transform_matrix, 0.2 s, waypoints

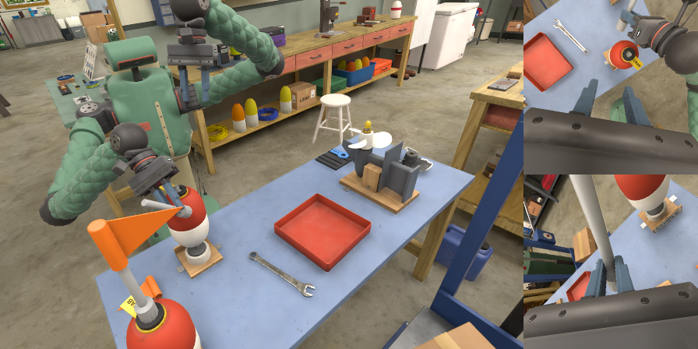R 991 12 329, 70 27 -66, -10 -88 -46, 15. L 847 141 539, 18 -18 -97, -51 -86 7, 40. Base. Camera 1565 40 776, -77 27 -57, 39 92 -9
right matrix: 0.710 -0.095 0.697 0.991 -0.383 -0.884 0.269 0.012 0.591 -0.458 -0.664 0.329; gripper: 0.015
left matrix: 0.844 -0.507 0.175 0.847 -0.478 -0.859 -0.182 0.141 0.243 0.070 -0.968 0.539; gripper: 0.040
base: 0.000 0.000 0.000

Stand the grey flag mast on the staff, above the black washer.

right matrix: 0.660 0.027 0.751 0.976 -0.286 -0.915 0.284 0.022 0.695 -0.402 -0.597 0.349; gripper: 0.010
left matrix: 0.844 -0.507 0.176 0.847 -0.479 -0.859 -0.182 0.141 0.243 0.069 -0.967 0.538
